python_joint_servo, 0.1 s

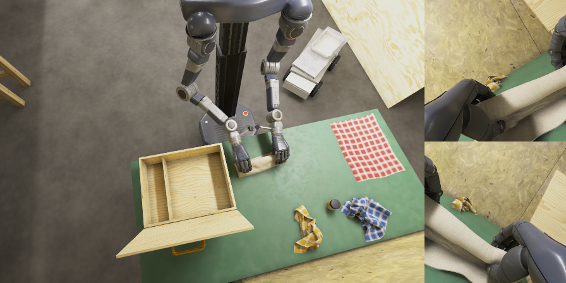R joints 60 20 -100 77 -70 -28 104, 567 -90 881, 62 14 -77, 78 1 62, 23, tips 15 28 124, 21 66 125, 4 67 125, -12 69 121, -28 67 110. L joints 89 -6 -101 76 -77 -7 79, 566 71 881, 61 -14 -78, -79 -1 -61, 21, tips 15 -29 124, 21 -66 125, 4 -64 125, -13 -64 122, -28 -65 109. Torso joints 694. Base. Camera 859 -351 2060, -38 9 -92, 24 97 0
right.servo_j([1.041, 0.348, -1.753, 1.342, -1.213, -0.484, 1.809])
right.gripper.move(0.023)
right.move_thumb(0.015, 0.028, 0.124)
right.move_index(0.021, 0.066, 0.125)
right.move_middle(0.004, 0.067, 0.125)
right.move_ring(-0.012, 0.069, 0.121)
right.move_little(-0.028, 0.067, 0.110)
left.servo_j([1.554, -0.113, -1.762, 1.334, -1.347, -0.128, 1.379])
left.gripper.move(0.021)
left.move_thumb(0.015, -0.029, 0.124)
left.move_index(0.021, -0.066, 0.125)
left.move_middle(0.004, -0.064, 0.125)
left.move_ring(-0.013, -0.064, 0.122)
left.move_little(-0.028, -0.065, 0.109)
torso.move(0.694)
base.move(0.000, 0.000, 0.000)

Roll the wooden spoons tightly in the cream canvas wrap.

right.servo_j([1.003, 0.367, -1.717, 1.342, -1.138, -0.470, 1.760])
right.gripper.move(0.029)
right.move_thumb(0.014, 0.024, 0.124)
right.move_index(0.021, 0.070, 0.125)
right.move_middle(0.004, 0.070, 0.125)
right.move_little(-0.028, 0.072, 0.109)
left.servo_j([1.660, -0.117, -1.870, 1.337, -1.161, -0.147, 1.189])
left.gripper.move(0.029)
left.move_thumb(0.015, -0.024, 0.124)
left.move_index(0.020, -0.069, 0.125)
left.move_middle(0.004, -0.069, 0.125)
left.move_ring(-0.013, -0.070, 0.122)
left.move_little(-0.028, -0.070, 0.109)
